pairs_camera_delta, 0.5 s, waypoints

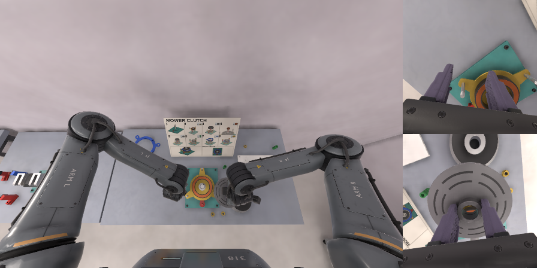R 133 284 655, 0 39 92, -13 91 -39, 39. L -120 276 711, -8 30 95, 75 -61 25, 55. Base. Head 0 67. Camera 901, 0 -39 -92

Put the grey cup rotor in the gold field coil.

R: position x=-98 y=-28 z=-8 rotation rx=+0.1 ry=-0.2 rz=-0.2 grip=-10 | L: position x=-72 y=-8 z=-11 rotation rx=+5.0 ry=+14.9 rz=+39.7 | base forward=+0 left=+0 turn_left=+0.0
